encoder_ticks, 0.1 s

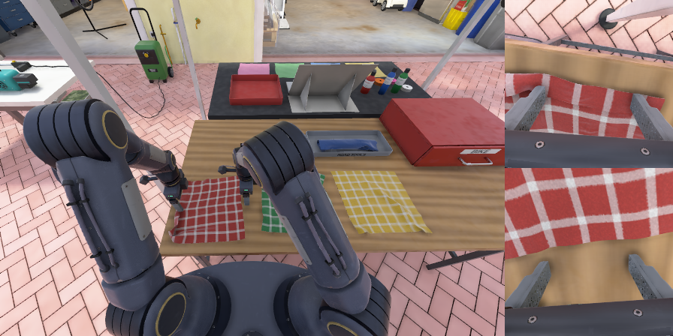R joints -51 61 -34 92 18 44 -73, 453 22 18, 0 0 -100, 100 0 0, 90. L joints -12 37 -32 109 -2 33 83, 429 288 19, 0 0 -100, 100 8 0, 98. Torso joints 465. Base. Head 0 52. Camera 49 1 693, 62 0 -78, 0 -100 0
1463,2744,1664,3100,2247,2544,1212,90,1908,2470,1689,3291,2023,2426,2998,98,465,0,0,2048,2047,2635

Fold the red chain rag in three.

1452,2738,1661,3094,2245,2559,1224,90,1883,2460,1678,3293,2017,2434,3015,95,465,0,0,2048,2047,2634
